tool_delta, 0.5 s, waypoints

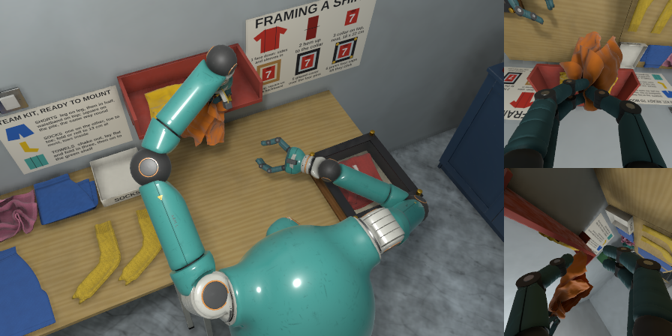R 51 1221 953, -90 15 42, -21 70 -69, 43, tips 0 -31 146, 12 30 146, -12 30 147. L -104 930 922, -17 91 38, -91 0 -41, 0, tips 0 4 142, 12 -6 144, -12 -6 144. Base. Camera 1491, 1 81 59, 100 -1 0

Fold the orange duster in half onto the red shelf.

R466496533536486495502t500499500i500500500m500500500 L491499482500500500500t500483490i500514493m500514493 B500500500
